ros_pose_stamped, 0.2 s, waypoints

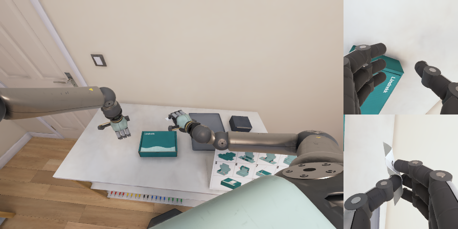R 573 -201 1063, 89 19 -42, 43 -5 90, 0, tips 0 -8 144, 23 1 145, 0 6 147, -23 4 145. L 633 86 991, 21 2 -98, 97 6 21, 39, tips 0 29 145, 23 -28 146, 0 -28 146, -23 -28 147. Base. Head -20 47. Camera 131 -29 1597, 64 -23 -73, -34 -94 0
right_pose: {position: {x: 0.5731, y: -0.2015, z: 1.0627}, orientation: {x: 0.573, y: 0.617, z: 0.441, w: 0.309}}
right_gripper: {position: 0.0000}
right_thumb: {thumb_x: 0.0000, thumb_y: -0.0078, thumb_z: 0.1438}
right_index: {index_x: 0.0230, index_y: 0.0007, index_z: 0.1446}
right_middle: {middle_x: 0.0000, middle_y: 0.0057, middle_z: 0.1473}
right_ring: {ring_x: -0.0230, ring_y: 0.0040, ring_z: 0.1448}
left_pose: {position: {x: 0.6332, y: 0.0863, z: 0.9912}, orientation: {x: 0.681, y: 0.725, z: 0.080, w: 0.072}}
left_gripper: {position: 0.0391}
left_thumb: {thumb_x: 0.0000, thumb_y: 0.0289, thumb_z: 0.1449}
left_index: {index_x: 0.0230, index_y: -0.0278, index_z: 0.1462}
left_middle: {middle_x: 0.0000, middle_y: -0.0280, middle_z: 0.1464}
left_ring: {ring_x: -0.0230, ring_y: -0.0278, ring_z: 0.1470}
base: {forward: 0.0000, left: 0.0000, turn_left: 0.000}
head: {pan: -0.349, tilt: 0.820}

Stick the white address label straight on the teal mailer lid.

right_pose: {position: {x: 0.5740, y: -0.1988, z: 1.0631}, orientation: {x: 0.568, y: 0.619, z: 0.444, w: 0.312}}
right_thumb: {thumb_x: 0.0000, thumb_y: -0.0032, thumb_z: 0.1414}
right_index: {index_x: 0.0230, index_y: 0.0010, index_z: 0.1444}
right_middle: {middle_x: 0.0000, middle_y: -0.0016, middle_z: 0.1441}
right_ring: {ring_x: -0.0230, ring_y: 0.0046, ring_z: 0.1444}
left_pose: {position: {x: 0.6327, y: 0.0860, z: 0.9916}, orientation: {x: 0.681, y: 0.725, z: 0.080, w: 0.072}}
left_gripper: {position: 0.0396}
left_thumb: {thumb_x: 0.0000, thumb_y: 0.0293, thumb_z: 0.1450}
left_index: {index_x: 0.0230, index_y: -0.0282, index_z: 0.1462}
left_middle: {middle_x: 0.0000, middle_y: -0.0281, middle_z: 0.1463}
left_ring: {ring_x: -0.0230, ring_y: -0.0276, ring_z: 0.1471}
